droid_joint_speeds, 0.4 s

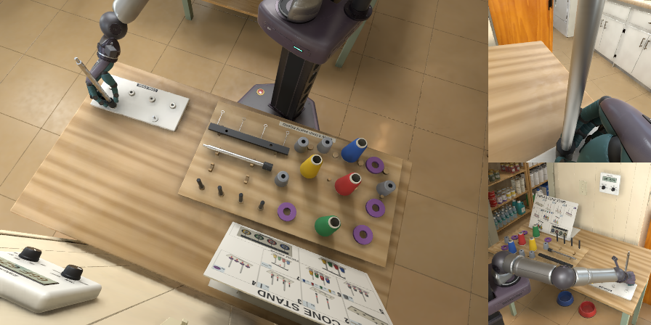R joints 68 80 57 69 -39 21 7, 657 -305 44, 22 44 -87, 90 -44 0, 19, tips 16 31 124, 22 65 126, 4 64 125, -12 59 121, -27 61 109. Torso joints 754. Base. Camera 764 361 871, -27 -20 -94, -65 76 2

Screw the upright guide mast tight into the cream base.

[-0.13, -0.25, -0.38, 0.19, 0.06, -0.38, 0.49, 0.96, 0.000, 0.003, -0.001, -0.002, -0.004, 0.000, 0.000, -0.003, 0.000, 0.000, 0.000, 0.000, 0.000, -0.004, 0.000, 0.000, 0.000, 0.000, 0.000]
